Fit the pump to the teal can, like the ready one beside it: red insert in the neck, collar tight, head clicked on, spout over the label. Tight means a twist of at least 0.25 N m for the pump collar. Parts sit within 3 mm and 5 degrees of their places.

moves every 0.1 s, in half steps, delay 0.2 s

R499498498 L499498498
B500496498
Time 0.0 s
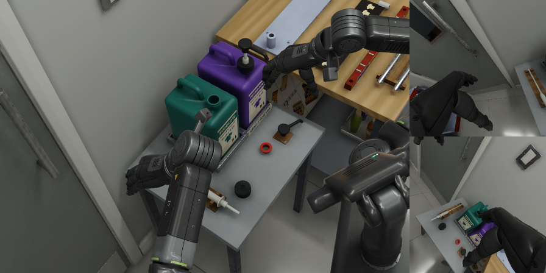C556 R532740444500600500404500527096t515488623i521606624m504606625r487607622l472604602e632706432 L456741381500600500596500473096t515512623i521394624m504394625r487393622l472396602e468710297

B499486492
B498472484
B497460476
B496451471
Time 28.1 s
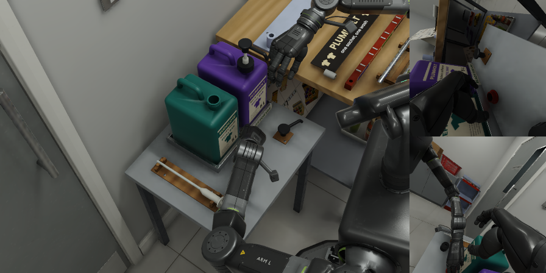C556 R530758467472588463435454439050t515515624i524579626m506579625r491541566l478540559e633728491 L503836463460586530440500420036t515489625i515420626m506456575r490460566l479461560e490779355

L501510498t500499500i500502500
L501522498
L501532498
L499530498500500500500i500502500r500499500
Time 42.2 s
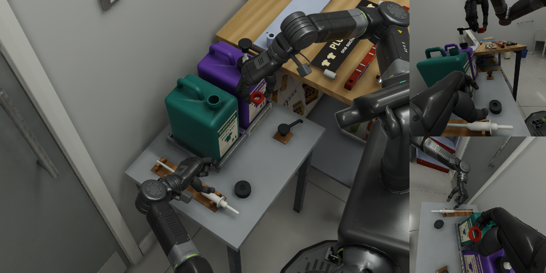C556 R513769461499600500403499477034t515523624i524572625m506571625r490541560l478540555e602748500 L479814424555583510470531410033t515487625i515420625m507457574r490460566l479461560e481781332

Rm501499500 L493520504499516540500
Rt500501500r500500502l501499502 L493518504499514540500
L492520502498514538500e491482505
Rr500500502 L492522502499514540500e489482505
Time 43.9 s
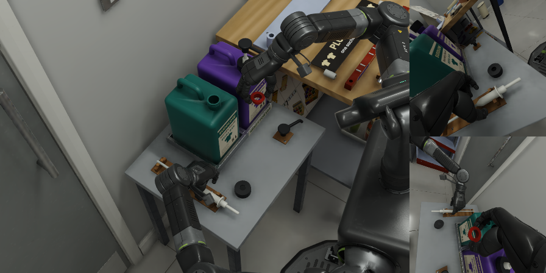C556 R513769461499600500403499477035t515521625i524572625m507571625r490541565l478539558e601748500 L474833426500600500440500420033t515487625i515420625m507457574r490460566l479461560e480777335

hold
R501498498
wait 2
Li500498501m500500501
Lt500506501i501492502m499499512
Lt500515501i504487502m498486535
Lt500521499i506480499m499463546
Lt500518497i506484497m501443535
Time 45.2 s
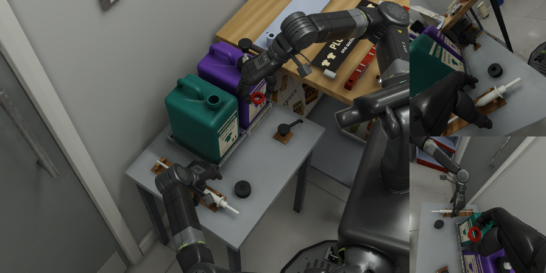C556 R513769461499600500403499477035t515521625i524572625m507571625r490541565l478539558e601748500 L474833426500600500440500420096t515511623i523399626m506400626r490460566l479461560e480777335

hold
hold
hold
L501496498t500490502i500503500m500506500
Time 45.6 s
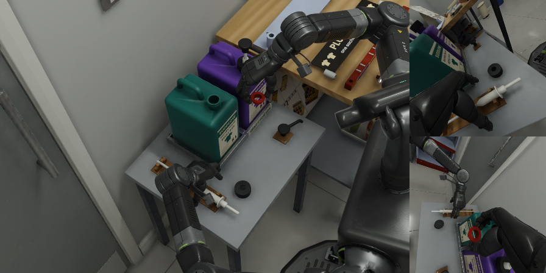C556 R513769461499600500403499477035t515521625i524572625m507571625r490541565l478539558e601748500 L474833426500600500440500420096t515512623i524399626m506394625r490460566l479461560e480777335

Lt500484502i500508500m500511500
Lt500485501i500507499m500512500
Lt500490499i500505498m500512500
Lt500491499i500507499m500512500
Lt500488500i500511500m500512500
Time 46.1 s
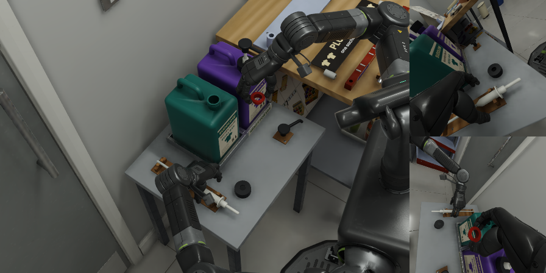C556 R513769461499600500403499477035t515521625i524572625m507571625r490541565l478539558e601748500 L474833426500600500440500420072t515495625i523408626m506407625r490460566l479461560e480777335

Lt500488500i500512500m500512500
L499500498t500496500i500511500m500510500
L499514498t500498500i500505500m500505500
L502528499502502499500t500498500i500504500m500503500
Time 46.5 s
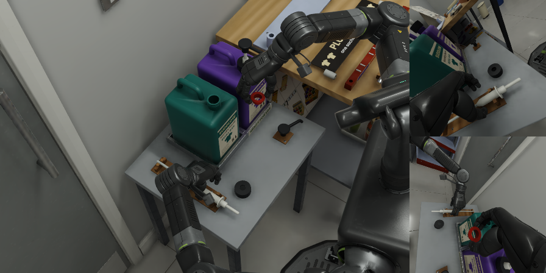C556 R513769461499600500403499477035t515521625i524572625m507571625r490541565l478539558e601748500 L474833426500600500440500420046t515483624i523422625m506423625r490460566l479461560e480777335

L502538499t500496500i500501500l500500499
L502534499t500499500i500502500l501500500
L501522498501500502500t500498500i500502500m500502500
Lt499500500i500501500m501500500
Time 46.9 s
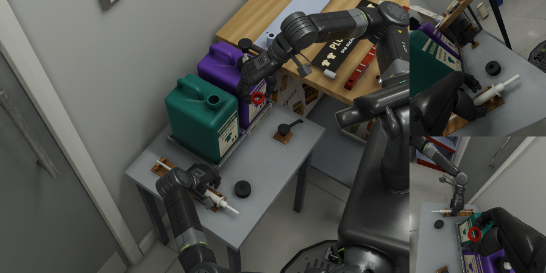C556 R513769461499600500403499477035t515521625i524572625m507571625r490541565l478539558e601748500 L474839426501600500440501420040t515481624i523425625m506426625r490460566l479461559e482780337

Lt499500500
L499498498t500501500m500499500
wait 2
Lt500495500i500505500m500505500
hold
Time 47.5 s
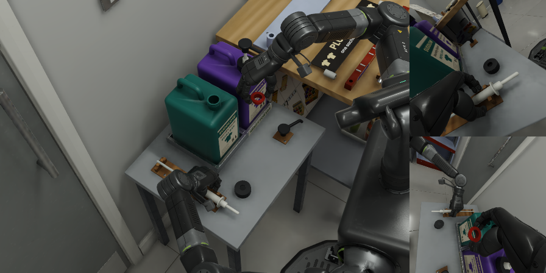C556 R513769461499600500403499477035t515521625i524572625m507571625r490541565l478539558e601748500 L474841426500600500440500420040t515481624i523426625m506426625r490460566l479461560e482781337

Lt500495500i500505500m500505500
Lt500496500i500505500m500505500
Lt500496500i500505500m500505500
Lt500496500i500505500m500505500
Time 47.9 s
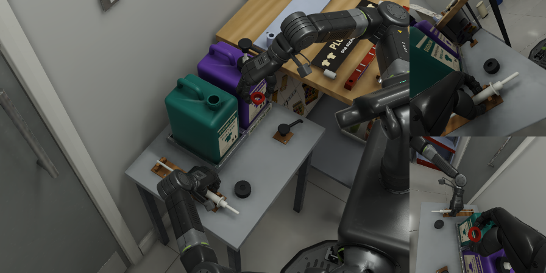C556 R513769461499600500403499477035t515521625i524572625m507571625r490541565l478539558e601748500 L474841426500600500440500420028t515476624i523433626m506432625r490460566l479461560e482781337

Lt500495500i500505500m500505500
Lt500495500i500506500m500505500
Lt500495500i500500499m500501500
Lt500496499i500503499m500502499
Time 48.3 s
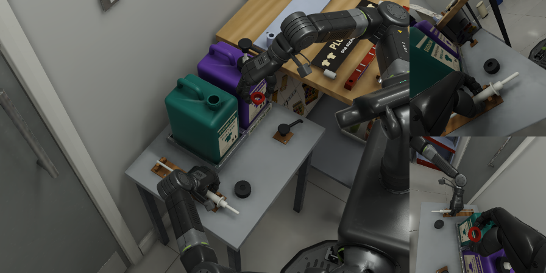C556 R513769461499600500403499477035t515521625i524572625m507571625r490541565l478539558e601748500 L474841426500600500440500420019t515471625i524437626m506437626r490460566l479461560e482781337

Lt501490497i499506498m500505497r500499498l500500498
Lt501485495i499510497m499508496r500500497
Lm499508496r500500497l500500497
Lr500500497
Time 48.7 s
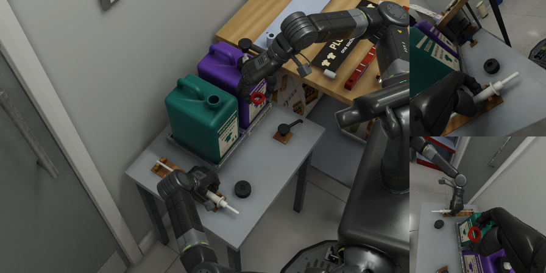C556 R513769461499600500403499477035t515521625i524572625m507571625r490541565l478539558e601748500 L474841426500600500440500420017t515470624i524438626m506437625r490460564l479461558e482781337

Lm500508497r500500497l501499498
Lr500500497l501499498
Lr500500497l500499498
R498498499 L501494498
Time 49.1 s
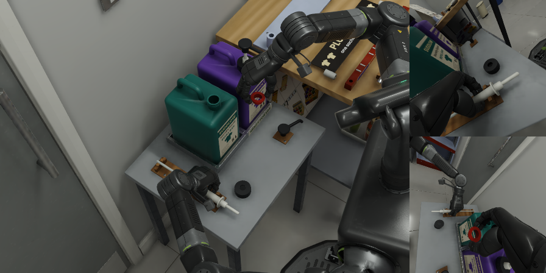C556 R513769461499600500403499477035t515521625i524572625m507571625r490541565l478539558e601748500 L474841426500600500440500420017t515470624i524438625m506438625r490460561l479460555e482781337

R479500506 L501476498r500499497l500500498
R454502515 L499454498
R427504522 L496432499503496495500m499507497l500499498
R411504529 L494424500503490487500
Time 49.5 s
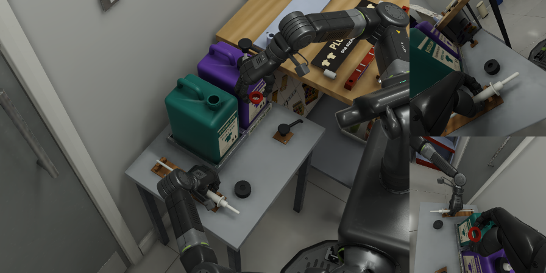C556 R509769462499600500403499477035t515521625i524572625m507571625r490541565l478539558e598750500 L474837426500600500440500420017t515470624i524438625m506438625r490459558l479460553e481779336

R403504531500500500500 L492420500504484478500r500499499l500499499e484476488
R405506531 L487422499507478471500e486480487
R416512527 L487424499508476469500
R433518521 L485426498507476467500r499499499l500500499
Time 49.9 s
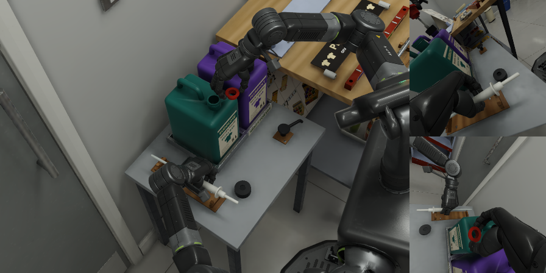C556 R491770468500600499403500477035t515521625i524572625m507571625r490541565l478539558e582754498 L472823426512599504448509415017t515470624i524438625m506438625r490458556l478458552e478775333

R460526513 L487428499507476467500
R485530504 L485428500507474467500
R499522498 L487428499508474469500
R503508497 L487428497508474469500t502485495r500499500
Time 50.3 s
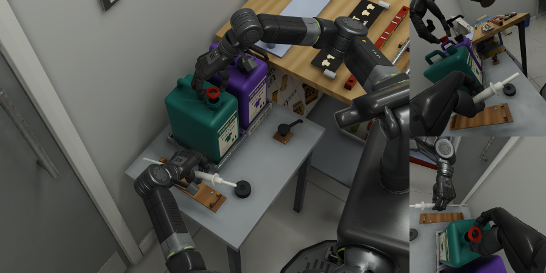C556 R482775472500600499403500477035t515521625i524572625m507571625r490541565l478539558e575756496 L470809427532594512466523409017t515470624i524439625m506438625r490458556l478458551e477774331

L487430497508476469500
L487428497507476467500e493492481
L487428497507476467500
L487430497508474469500
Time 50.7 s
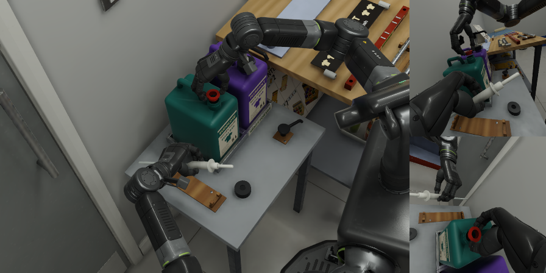C556 R482777472500600499403499477035t515521625i524572625m507571625r490541565l478539558e576757496 L468795427548585523488532406017t515470624i524439625m506438625r490457556l478458551e476774327

L489430499508474469500
L489430497508474469500
L489430497507476467500
L487430497507476467500
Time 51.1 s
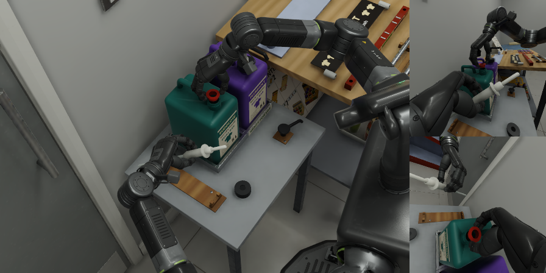C556 R482777472499600499403499477035t515521625i524572625m507571625r490541565l478539558e576757496 L466782428559572536511537408017t515470624i524439625m506438625r490457556l478458551e476773322

L489430499508476469500
L491428498508474469500e497492474
L491430496508474469500e496490472
L491430496508474469500e495488474
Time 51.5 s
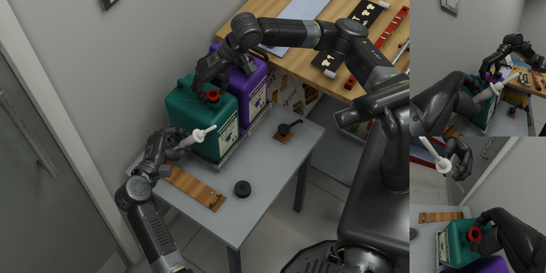C556 R482777472500600499403499477035t515521625i524572625m507571625r490541565l478539558e576757496 L464768428566556549534536413017t515470624i524439625m506438625r490457556l478458551e475773318

L491432496508476469500
L491430498507476467500
L491430498507476467500
L491430498508474469500m500506498
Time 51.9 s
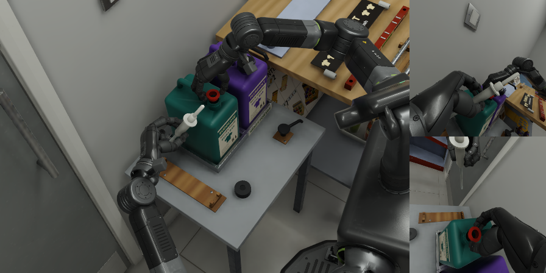C556 R482777472500600499403499477035t515521625i524572625m507571625r490541565l478539558e576757496 L462754429567540563555531422017t515470624i524439625m506438625r490457556l478458551e474771313

L493430498508474469500
L493430498508474469500e488456470
L493430498507476467500e486444471
L493430498507474467500
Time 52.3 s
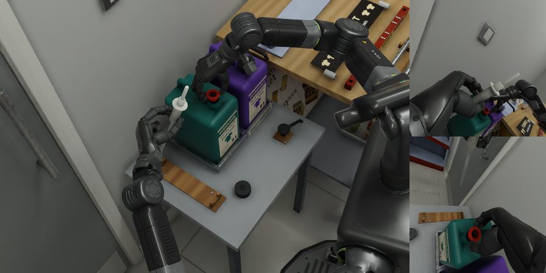C556 R482777472500600499403499477035t515521625i524572625m507571625r490541565l478539558e576757496 L460741429562523575572521434017t515470624i524438625m506438625r490457556l478458551e473765308

L494432500508476469500
L496434499507476471500e489432482
L498444499505482474500e495468497
L498454499504484478500e498498507
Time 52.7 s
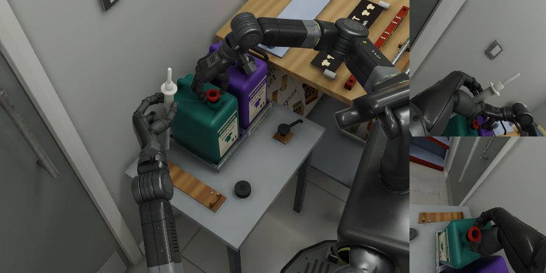C556 R482777472500600499403499477035t515521625i524572625m507571625r490541565l478539558e576757496 L458728430552507585585508448017t515470624i524438625m506438625r490457556l478458551e470751303

L497472497504490486500
L499486498
hold
hold
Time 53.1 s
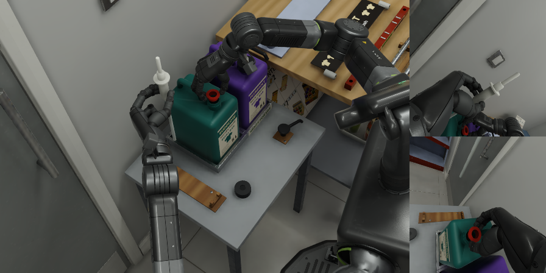C556 R482777472500600499403499477035t515521625i524572625m507571625r490541565l478539558e576757496 L457721430546500589589500454017t515470624i524438625m506438625r490457556l478458551e470751304

L501498498
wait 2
R501502498505500496500
R501506498511500495500
R501508496
R501506498
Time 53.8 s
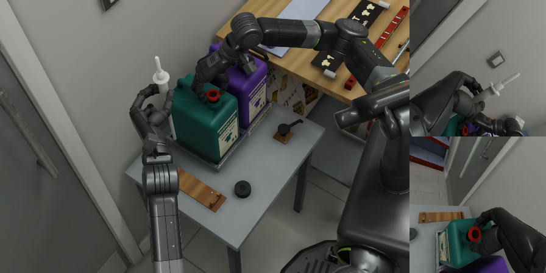C556 R482777472501600501403501477035t515521625i524572625m507571625r490541565l478539558e575757496 L457721430546500589589500454017t515470624i524438625m506438625r490457556l478458551e470751304

R501504498
R502504499
R501504498
R501504498
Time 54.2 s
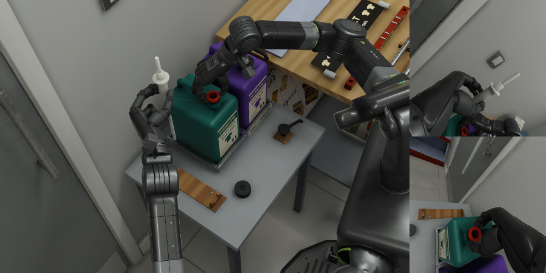C556 R482779472502600504403503477035t515521625i524572625m507571625r490541565l478539558e574757496 L457721430546500589589500454017t515470624i524438625m506438625r490457556l478458551e470751304

R501504498
R502506499
R502508499
R501508498e500496500
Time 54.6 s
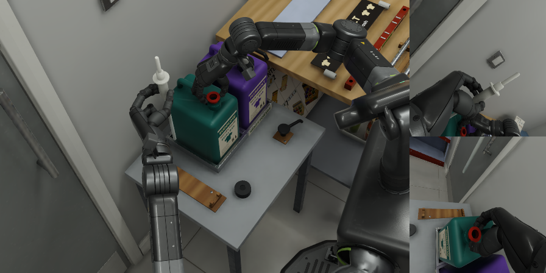C556 R482780472502600504403503477035t515521625i524572625m507571625r490541565l478539558e575758496 L457721430546500589589500454017t515470624i524438625m506438625r490457556l478458551e470751304

hold
hold
hold
hold
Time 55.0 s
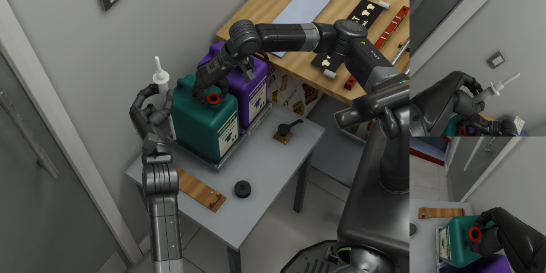C556 R482782472502600504403503477035t515521625i524572625m507571625r490541565l478539558e575757496 L457721430546500589589500454017t515470624i524438625m506438625r490457556l478458551e470751304

Ri500501500 Lt503485495i498509497
R501496498t500501500i500501500m499500500
Rt500499500m500501500
R501492498t500498500i500501500m500502500
R502474499t500497500i500502500m501502500
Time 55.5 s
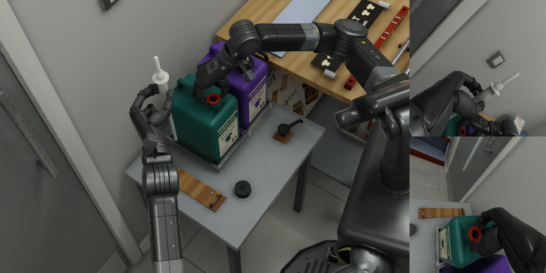C556 R482782472502600504403503477036t515521625i524573625m506571625r490541565l478539558e575757496 L457721430546500589589500454017t516470624i524438625m506438625r490457556l478458551e470751304

R504452499500502500500t500496500i500504500m500505500
R518434497500508500500t500494500i500506500m500507500r500500501l500500501
R538428496500518500500 L504498501
R559432496498528501500t500498500 L519498524
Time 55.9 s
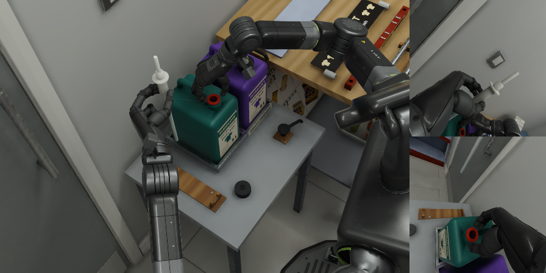C556 R482776472502600504402503478043t515518625i524576625m507575625r490541565l478539558e575755496 L457721430546500589589500454017t516470624i524438625m506438625r490457556l478458551e470751304

R572438497499534502500r500499501 L536498554499500498500
R581444498497538503500 L552500583
R581444498497538503500 L561500599
R580446496496538501500 L566502604e511526615
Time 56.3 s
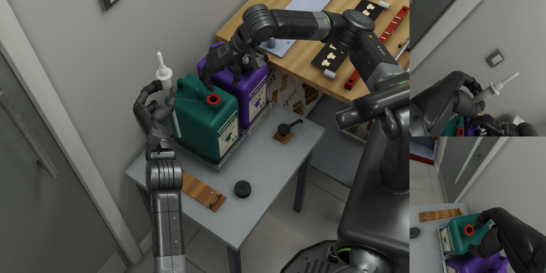C556 R493764471501600503400501496050t515514625i524579625m507580625r490540566l478539559e583749499 L461721436546500589589500454017t516470624i524438625m506438625r490457556l478458551e469754314

R576448496498536501500 L564500603
R565454494498532501500 L564500603
R546464495498524501500 L562502597499498498500
R526480497 L548512574e528514579
